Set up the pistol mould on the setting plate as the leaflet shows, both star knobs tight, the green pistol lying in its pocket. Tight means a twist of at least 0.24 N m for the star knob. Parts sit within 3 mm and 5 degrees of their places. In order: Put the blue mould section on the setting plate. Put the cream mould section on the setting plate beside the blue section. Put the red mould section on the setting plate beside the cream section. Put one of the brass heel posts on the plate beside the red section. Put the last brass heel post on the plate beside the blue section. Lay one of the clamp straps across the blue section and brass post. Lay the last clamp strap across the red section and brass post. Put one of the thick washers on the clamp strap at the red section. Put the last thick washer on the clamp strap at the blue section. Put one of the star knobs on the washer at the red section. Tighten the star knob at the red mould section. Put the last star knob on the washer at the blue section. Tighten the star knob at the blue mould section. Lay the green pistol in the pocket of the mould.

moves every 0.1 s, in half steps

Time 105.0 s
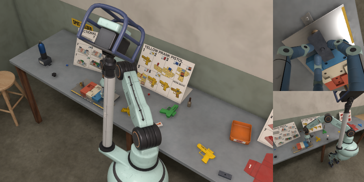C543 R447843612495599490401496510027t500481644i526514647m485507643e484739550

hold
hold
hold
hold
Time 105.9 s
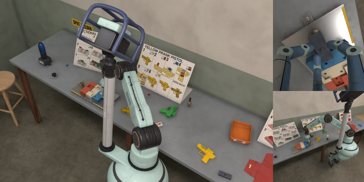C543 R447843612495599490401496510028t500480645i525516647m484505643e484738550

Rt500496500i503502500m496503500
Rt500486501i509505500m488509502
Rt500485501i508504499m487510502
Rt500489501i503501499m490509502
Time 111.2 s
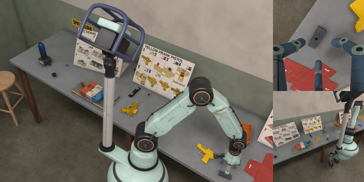C543 R623838461500600500544500590064t500460647i534520646m465520647e570709476

R500510500
hold
hold
R501520501
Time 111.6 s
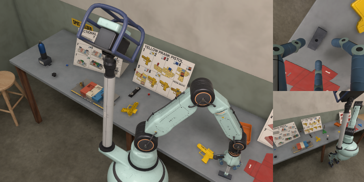C543 R623840461500600500544500590064t500460647i534520646m465520647e570710476

R504540501
R504546501500498497500
R503544503
R500538503
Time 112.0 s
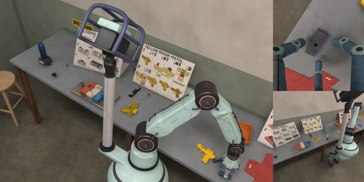C543 R624849461501600500543500590064t500460647i534520646m465520647e576715475

R500530500500500500500
R500520500
R500506500
hold
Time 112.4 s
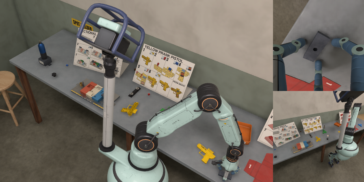C543 R624853461501600500543500590064t500460647i534520646m465520646e579718475

hold
Rt500512500i490494500m510494500
hold
Rt500513500i490494500m511494500
Rt500513500i490494500m511494500
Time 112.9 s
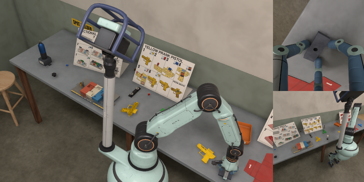C543 R624853461501600500543500590043t500470647i525515646m474515647e579717475

Rt500513500i490494500m511494500
Rt500503499i498499499m502498499
Rt500506496i496495496m504495496
Rt500511494i492492494m508492494
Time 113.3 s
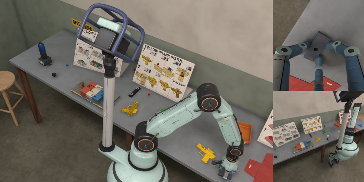C543 R624853461501600499543500590035t500473647i521513646m480513647e579717475

Rt500513495i491492495m509492495
Ri492492496m508492496
Rt500513495i494492497m506492497
hold
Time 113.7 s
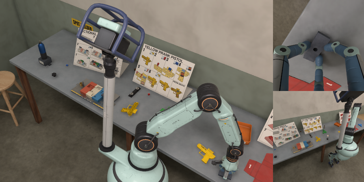C543 R624853461501600500543500590030t500473647i517512644m483512645e579718475

Ri496492497m504492497
hold
R500506500
Rt500514495i497491497m504491497
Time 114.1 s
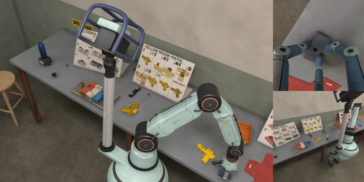C543 R624853461501600499543500590030t500473646i517512645m483512645e579718475

hold
R500502503
R500498503t500513496i492494496m508493496
R500480500
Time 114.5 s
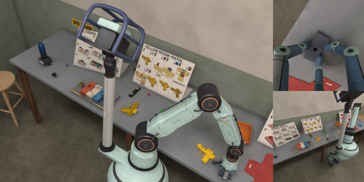C543 R624853461500600500543500590029t500473647i517512644m484512645e579717475

R500452500
R497422503
R493396507
R477396528
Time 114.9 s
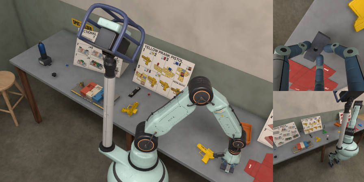C543 R623834463501600500543499590028t500473647i515513644m485512645e568708476

R451418558501502501500i495492497m506492496
R432450581501504501500
R422476594499504501500
R421494596499504501500
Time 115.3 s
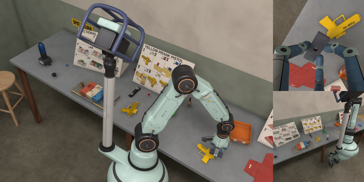C543 R608825481501600499546500589027t500473647i515512644m485512644e551698484

R418498596501504501500
R417498597
R418498599501504501500i496492497m505492496
R420500597
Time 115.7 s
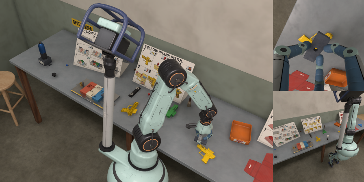C543 R590825502501600499548500588027t500473647i515512644m485512644e538694489

R420500597503504503500
R418498599i494493497m506493497
R418498596501502501500
R420500597501504501500
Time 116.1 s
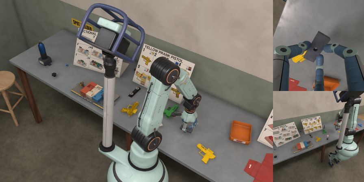C543 R572825524502600499550500586027t500473647i515512644m486512644e530693492

R418500599
R418500599503504503500
R418500599503504503500
R418500599
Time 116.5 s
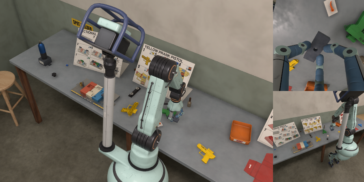C543 R554825545501600500553500585027t500473647i514512644m486512644e528694497

R421498599503504503500
R432498584
R448500561501502501500
R467500538
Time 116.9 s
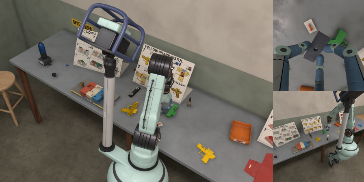C543 R541824561501600500555499584027t500473647i514512644m486512644e526696505

R486500517
hold
hold
R500500500501500501500
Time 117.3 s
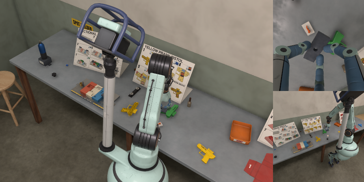C543 R540824562501600501555499584027t500473647i514512644m486512644e526697506

hold
hold
B498501500
B493505500
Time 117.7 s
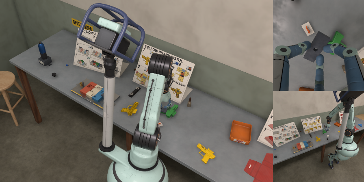C543 R540825562500600501555499584027t500473647i514512644m486512644e526697506

B486512500
B478518500
B471523500
B465527500
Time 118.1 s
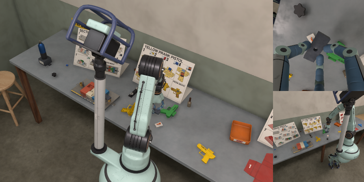C543 R527825559500600501555499584027t500473647i514512644m486512644e515697503

B460530500
B457533500
B456535500
B456534500
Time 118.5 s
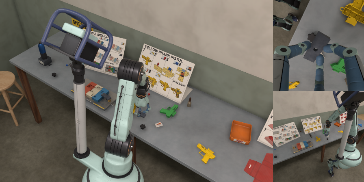C543 R503825552500600501555499584027t500473647i514512644m486512644e493697496

B456534500
B459532501
B462530501
B466526500
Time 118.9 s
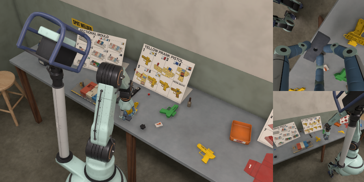C543 R481824545500600501554499584027t500473647i514512644m486512644e470697489

B471522500
B478517500
B485512500
hold
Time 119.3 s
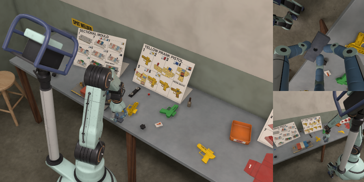C543 R470824542500600501554499584027t500473647i514512644m486512644e458697486

B499502500
B502504500
B504509500
B505513500
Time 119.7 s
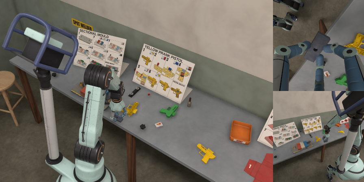C543 R470824544500600501554499584027t500473647i514512644m486512644e456697487

B506517500
B508520500
B509523500
B510527500
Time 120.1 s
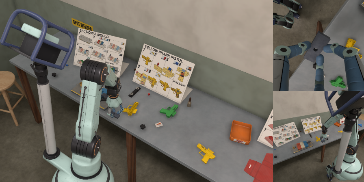C543 R464825552500600501554499584027t500473647i514512644m486512644e451697495

B512530500
B513532500
B514534499
B514536499
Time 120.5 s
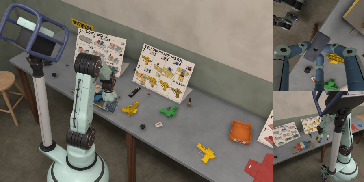C543 R456825566500600501555499584027t500473647i514512644m486512644e443697508

B514537500
B515537500
B515537500
B515537500
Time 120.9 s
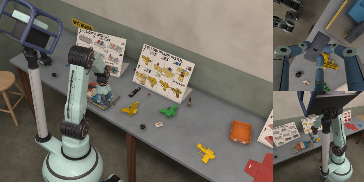C543 R446825581500600501555499584027t500473647i514512644m486512644e434697522

B515537500
B514536500
B514535500
B513533500
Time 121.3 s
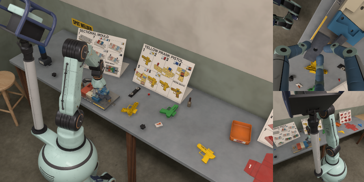C543 R437825595500600501555499584027t500473647i514512644m486512644e424697537

B512530500
B511527500
B510525500
B509522500
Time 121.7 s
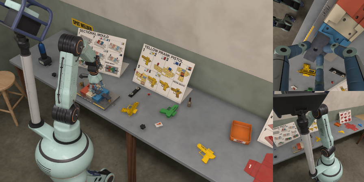C543 R430825606500600501555499584027t500473647i514512644m486512644e417697548

B507518499
B506514499
B504510500
B502506501
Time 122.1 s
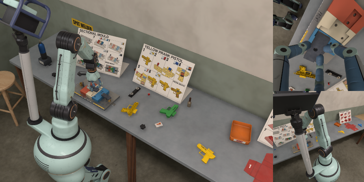C543 R427825611500600501555499584027t500473647i514512644m486512644e413697554

hold
hold
hold
hold
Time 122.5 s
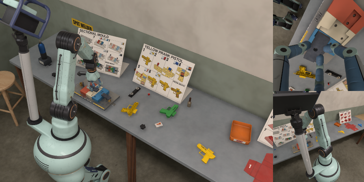C543 R427825611500600501555499584027t500473647i514512644m486512644e413697555

hold
R485502519
R470504541500502500500
R454506564500504500500
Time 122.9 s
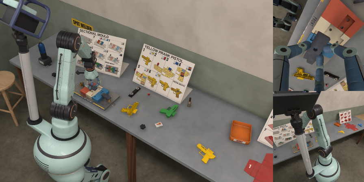C543 R422825617500600501555499583027t500473647i514512644m486512644e412698558

R442508580500504500500
R435510587499504501500
R436510588499506501500
R439516585
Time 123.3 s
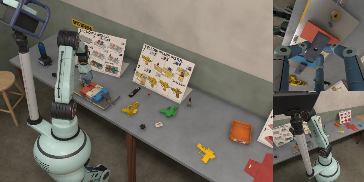C543 R408828636500600499559500581027t500473647i514512644m486512644e409704571

R444522577501504501500
R465530546
R485534519
R496522504
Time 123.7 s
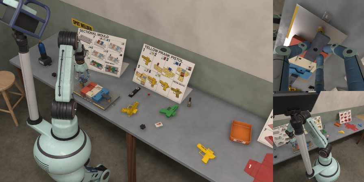C543 R402834645500600500560500580027t500473647i514512644m486512644e405712581

hold
hold
hold
R503506500497500503500
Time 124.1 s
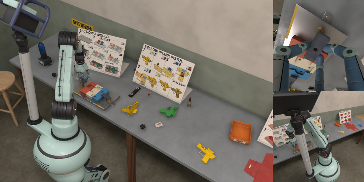C543 R402835645500600500560500580027t500473647i514512644m486512644e405712582

R504512498493500507500
R501510499
hold
hold
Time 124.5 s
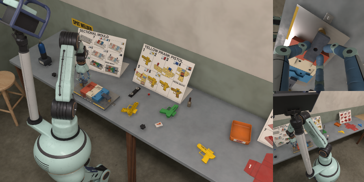C543 R402836644497600497560504580027t500473647i514512644m486512644e406714584

hold
hold
R501500499497502500500
R501502499
